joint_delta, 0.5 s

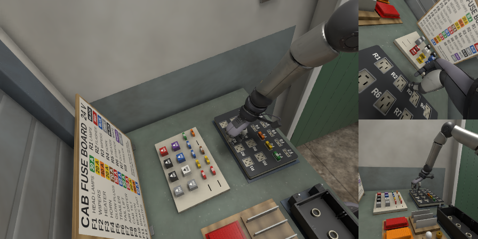R joints 133 35 -38 101 -84 35 42, 405 -449 78, 0 0 -100, 100 4 0, 10, tips 13 23 105, 13 55 106, 5 37 60, -8 34 55. Torso joints 825. Base. Camera 619 -99 737, -7 -64 -77, -93 32 -19

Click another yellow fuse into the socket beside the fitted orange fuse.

R298414601199387494850499t500501500i500500500m500500503r500500500 B500500500
